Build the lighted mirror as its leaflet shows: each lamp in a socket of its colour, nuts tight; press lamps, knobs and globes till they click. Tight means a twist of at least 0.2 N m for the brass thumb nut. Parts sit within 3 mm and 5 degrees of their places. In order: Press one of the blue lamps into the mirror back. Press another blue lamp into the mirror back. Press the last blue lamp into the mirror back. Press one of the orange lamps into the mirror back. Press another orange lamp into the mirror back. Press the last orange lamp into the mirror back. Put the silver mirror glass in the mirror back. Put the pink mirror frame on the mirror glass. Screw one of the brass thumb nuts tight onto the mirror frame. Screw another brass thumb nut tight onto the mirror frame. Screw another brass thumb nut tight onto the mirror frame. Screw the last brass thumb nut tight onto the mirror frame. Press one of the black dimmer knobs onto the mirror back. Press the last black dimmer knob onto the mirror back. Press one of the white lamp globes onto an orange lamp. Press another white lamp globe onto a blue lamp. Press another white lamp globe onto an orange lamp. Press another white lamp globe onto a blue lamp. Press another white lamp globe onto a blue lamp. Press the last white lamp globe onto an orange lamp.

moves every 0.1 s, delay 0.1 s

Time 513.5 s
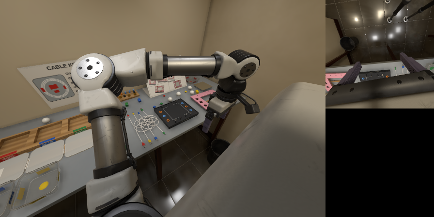C540 R551590328500600499421499439110e462534316 E462540

hold
B503498499
B510492496
B519484492
B528475488
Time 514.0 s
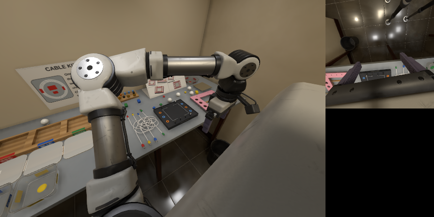C540 R551589328500600500421500439110e461534316 E462540

B537468484
B543463482
B546460480
B547459480
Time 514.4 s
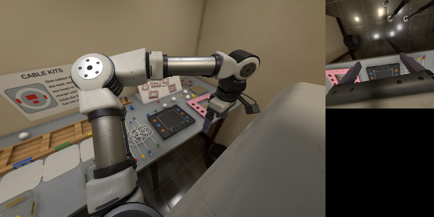C540 R551590328500600500421499439110e461534313 E462540

B547460480
B544462481
B539466483
B532472486
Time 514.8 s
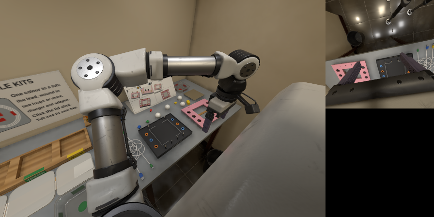C540 R551590328500600499421499439110e461534313 E462540

B524480490
B515488494
hold
hold
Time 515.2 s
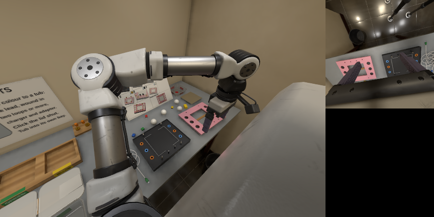C540 R551590328500600499421499439110e462534315 E462540

hold
hold
hold
hold
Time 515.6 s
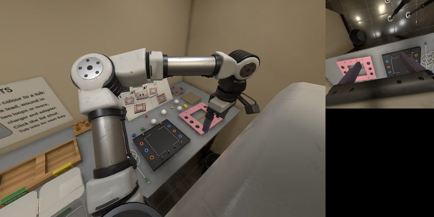C540 R551590328500600499421499439110e462534316 E462540

hold
R495501503500497500460e496504501
R489501508500493500460e490509502
R478502515500486500460e480518504
R467504521500479500500e473527505
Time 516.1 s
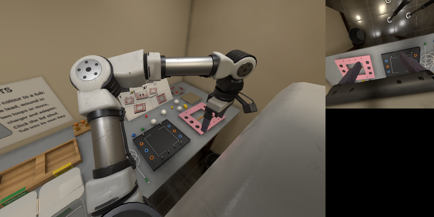C540 R549590330500600499424499435110e460536317 E462540

R455506528500471500460e465533502
R448506534500466500460e461523491
R443506537500463500460
R442507538500462500460
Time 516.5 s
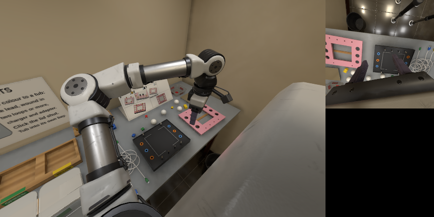C540 R532592341500600499453500411070e446547316 E462540

R442507538501462501472
R441507537500463501500
R439507533500462500500
R437509529501461500500e475510482
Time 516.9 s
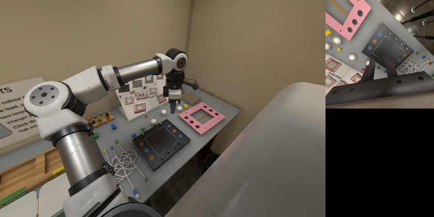C540 R508594356500600499506499400028e433547307 E462540

R436510524501461501500e475516483
R435511520500462500500e477514482
R433512516500462500500
R432513513500461500500
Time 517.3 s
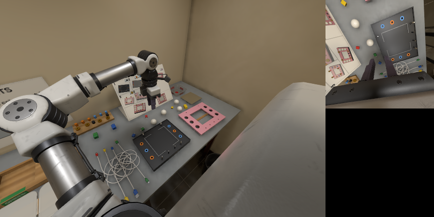C540 R482598367500600500558499419028e423552299 E462540

R433514509500462501500
R433514507500462501500
R432514505501462501500
R432514504501462500500
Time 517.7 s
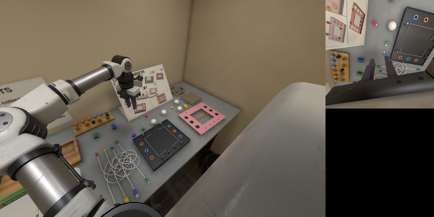C540 R454604371500600499592500462028e416554290 E462540

R432515503500463500500
R432515504500463500500
R432515504500463501500
R434514504500463501500
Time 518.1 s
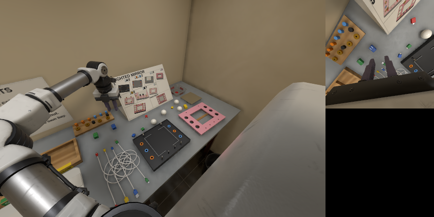C540 R426610373501600500599499515028e411556284 E462540

R440514503500467501500
R448514503501472500500
R461518503501482500500
R473522502500490501500
